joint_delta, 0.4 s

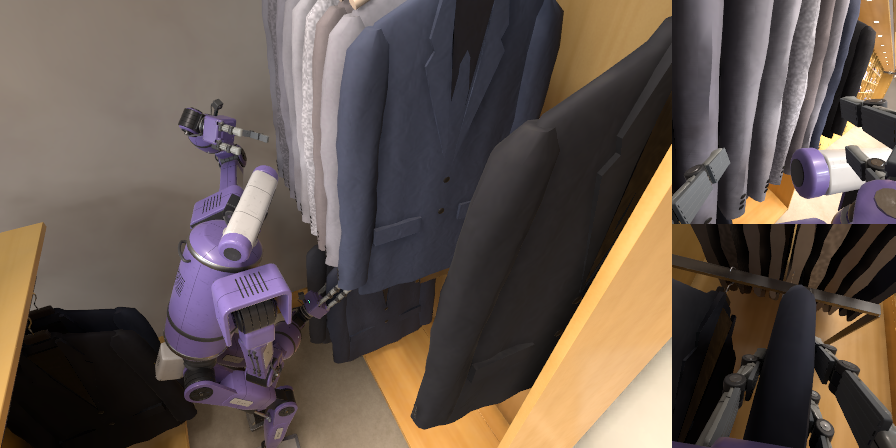R joints 20 -2 -45 72 -144 -75 -51, 430 87 836, 83 -1 56, -1 -100 0, 45. L joints 51 90 81 131 -53 79 65, 224 189 1489, 65 -76 -7, -67 -61 42, 128. Torso joints 433. Camera 67 -913 2100, 26 70 -66, 93 -38 -4

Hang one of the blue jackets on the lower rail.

R514487492423484424528490 L501503502498501501502500 T499
